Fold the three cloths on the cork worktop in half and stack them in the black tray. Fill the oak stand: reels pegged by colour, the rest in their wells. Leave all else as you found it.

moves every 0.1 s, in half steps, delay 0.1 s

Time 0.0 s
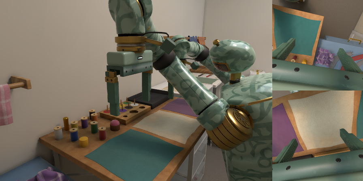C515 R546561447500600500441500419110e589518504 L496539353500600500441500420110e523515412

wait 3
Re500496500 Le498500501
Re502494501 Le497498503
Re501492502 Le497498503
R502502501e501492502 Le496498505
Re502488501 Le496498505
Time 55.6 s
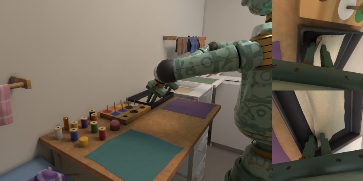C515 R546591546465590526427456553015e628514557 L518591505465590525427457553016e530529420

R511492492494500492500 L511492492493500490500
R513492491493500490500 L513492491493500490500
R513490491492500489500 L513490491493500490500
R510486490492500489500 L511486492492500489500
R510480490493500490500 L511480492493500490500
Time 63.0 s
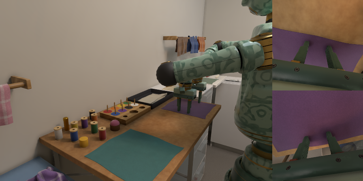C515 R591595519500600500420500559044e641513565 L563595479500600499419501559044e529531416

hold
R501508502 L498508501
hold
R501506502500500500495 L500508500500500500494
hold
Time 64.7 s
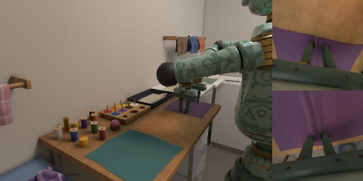C515 R591595519500600500419500559020e641513566 L563595479500600500419501559020e529531416

L500508500
hold
R500508503499500498495 L500508500500500500494
hold
hold
hold
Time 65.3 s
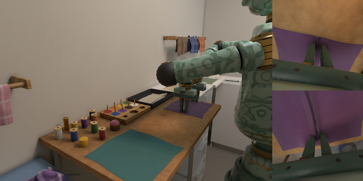C515 R591595519500600500419501559015e641513566 L563595479500600499419500559015e529531416

R501508502500500500495 L498508501500500500495
hold
hold
hold
R502508499500502500496 L498508501500500500497
L498508501500502500497
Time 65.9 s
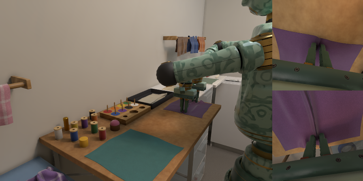C515 R591595520500600500419500559008e641513566 L563595479500600499419501559007e529531416

hold
L497508500502500499500
hold
hold
hold
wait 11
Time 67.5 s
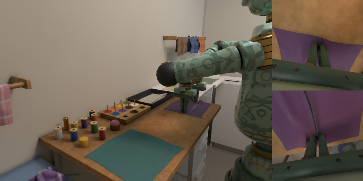C515 R591595520500600500420500560008e641513566 L563595479501600500420501559007e529531416

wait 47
R502504499499500498497 L497504500500500500497
R502502499499500498497 L497502500
R500502500500500500497 L497502502500500500497
hold
hold
L499502498
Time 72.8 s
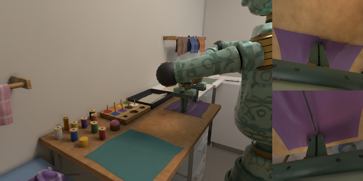C515 R591595519500600500419500559002e641513566 L563595479501600499419501559002e529531416

hold
hold
R503490500 L499490498
R503474500 L499474498500500503500
R500460500 L500458500
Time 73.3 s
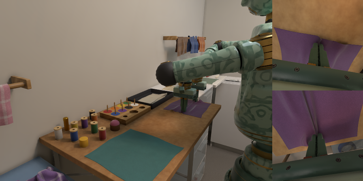C515 R591593520500600500420500559002e642512566 L563593479501600500420501559002e529530416

R500450500 L502448499
R500444500501500502500 L500444497500500503500
R497444500504500505500 L497444500504500505500
R496444501505502506500 L494444502505502506500
R492442503506502508500 L491442501504502509500
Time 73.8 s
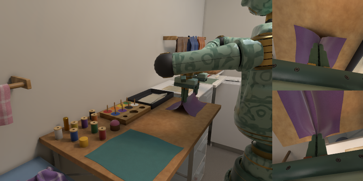C515 R591579520497600501420497559002e644504566 L562579480497600502420497559002e528522416

R488442504509500509500 L488442501505500511500
R485446503509500509500 L485446503507500510500
R482450506507500510500 L481450504508500511500
R477452509508500511500 L476454508508500511500
R469456512509500513500 L469458512509500513500
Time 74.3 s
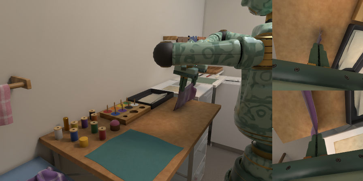C515 R587564521488599508421486559002e645495566 L558564481488599509421485559002e526512415

R457458516512500513500 L459458518509500516500
R451466521512500513500 L451464521509500516500
R449474525511500515500 L449474522511500515500
R451484528509500513500 L452484525509500513500
R454492529507500510500 L454492529507500510500
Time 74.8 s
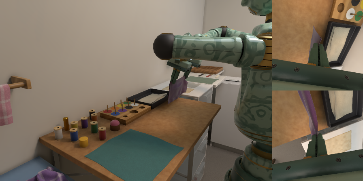C515 R574555527476596518423471557002e643489563 L546555486476595517424470557002e526505413

R455498530506500508500 L454496529506500508500
R454498531506500508500 L454498529505500506500
R454498531505500506500 L454498531505500506500
R452498533505500506500 L452498533506500508500
R450500534506500508500 L450498534506500508500
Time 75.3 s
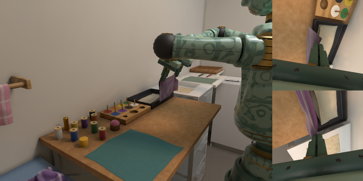C515 R561554535471593522426463556002e639490562 L533554495470593522426463556002e526505414

R453500534506500508500 L450498534505500506500
R453498534506500508500 L452498533505500506500
R456500535505500506500 L455498533506500508500
R456502535504500505500 L455500533505500506500
R456506535504500505500 L456504535504500505500
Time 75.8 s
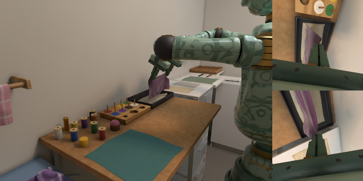C515 R548554544465590526428457554002e634492559 L520554504464590525428456554002e527507418

R456508535505500506500 L455508533504500505500
R456512535 L455510533505500506500
R458512533504500505500 L455512533505500506500
R458514533506500505500 L456514532504500505500
R459518532 L459516532504500505500
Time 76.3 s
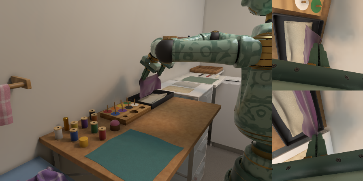C515 R535557553462588528430452553002e628497556 L507557513461588528430452553002e529510425

R461520531502500503500 L460518529
R466520528 L464520526
R472522523 L472520523
R480518517 L479516515
R488514511 L485512511
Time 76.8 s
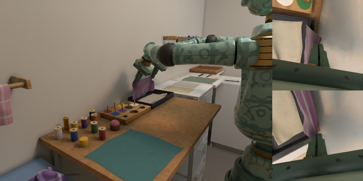C515 R526562561460587529430451552002e620503551 L497562521460587529431451552002e533514433

R495506506
L500502500
hold
hold
hold
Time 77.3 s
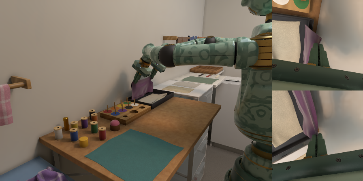C515 R524563562460587529430450552002e619505549 L496563522460587529431450552002e534515435

hold
hold
hold
hold
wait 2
R505504496 L502504496
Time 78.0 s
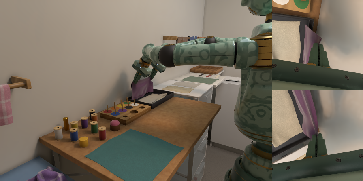C515 R524564562460587529430451552002e619505549 L496563522460587529431450552002e534515435

R508510494 L507510492
R510514490 L510514490503500500500
R513514488503500500500 L513516488
R515516487 L517518485
R518516487 L517518485
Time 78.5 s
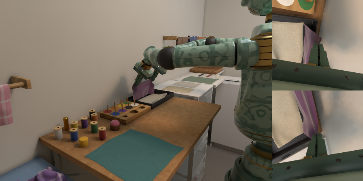C515 R527567559460586530431450552002e620506551 L498567519459586530431449551002e533517432

R518516487 L518516487e494500485
R518516487 L519516486
R519514486 L519514486
R519514486 L519516486499500498500
R519516489 L519516486
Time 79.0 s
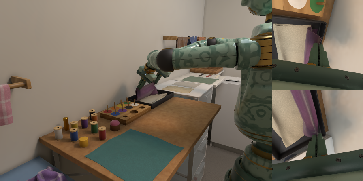C515 R532572556460586530431450551002e623507554 L503572516459586530431449551002e531519428

R518518487 L518516487
R518516487499500498500 L518516487499500498500
R519516486 L518518484
R518518487499500498500 L517518485499500498500
R518518487499500498500 L518518487499500498500
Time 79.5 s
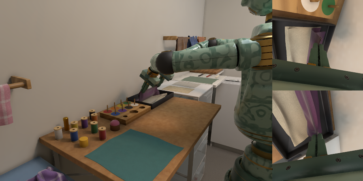C515 R536576552461587530430451552002e625508556 L508577512461587529430451552002e530521424

R518518487498500497500 L518518487499500498500
R519518489 L518518487499500498500
R517518490499500498500 L518518487498500497500
R516518488499500498500 L516518488
R516518488 L516518488499500498500
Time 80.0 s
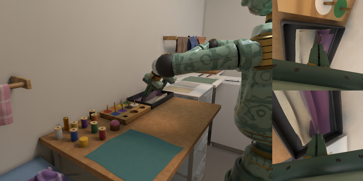C515 R541582549462588528429453553002e627510557 L512582509462588528429453553002e529524422

R518518487499500498500 L518518487499500498500
R518520487 L518520487499500498500
R516520488499500498500 L516520488499500498500
R515516489499500498500 L515518489499500498500
R513514491500500497500 L512514489499500498500
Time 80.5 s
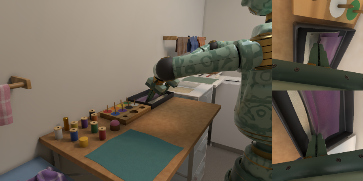C515 R545587546464589527428455553002e628512558 L517587506464589527428455553002e529526420

R510512493 L509510491
R506508495499500498500 L506506495499500498500
hold
hold
hold
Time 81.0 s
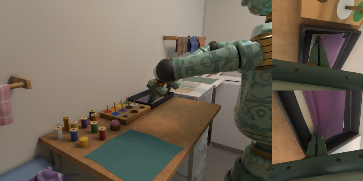C515 R547590545465590526428456553002e628513558 L518589505465590526428456553002e530528419

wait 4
L501498502
hold
hold
hold
R502498499501500502513 L500500497500500500513
L501500494
